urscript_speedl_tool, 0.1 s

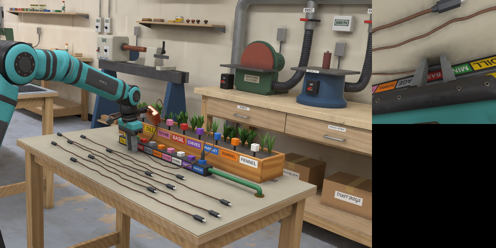R -191 490 1673, 10 99 9, -64 0 77, 27. Camera 505, 1 22 98, 100 -6 0

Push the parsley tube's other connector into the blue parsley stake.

speedl(in_tool([-0.025, 0.000, -0.182, 0.00, 0.00, 0.00]), a=5)
rq_move(255)
